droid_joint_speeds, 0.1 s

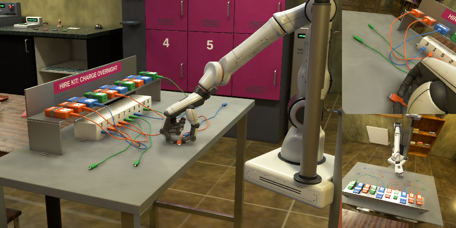R joints -34 -10 140 41 23 -53, 373 321 819, -12 13 -98, 71 70 1, 3, tips 24 49 155, 25 84 158, 9 62 106, -14 57 94, -30 56 85. Torso joints 360. Base. Camera -797 1453 1401, 70 -66 -28, -68 -73 0

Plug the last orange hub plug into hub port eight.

[0.00, 0.00, 0.00, 0.00, 0.00, 0.00, 1.00, 0.010, 0.095, -0.044, 0.017, -0.089, -0.049, 0.000, -0.006, -0.026, 0.000, 0.000, -0.020, -0.004, 0.000, -0.028, 0.000, 0.000, 0.000, 0.00]
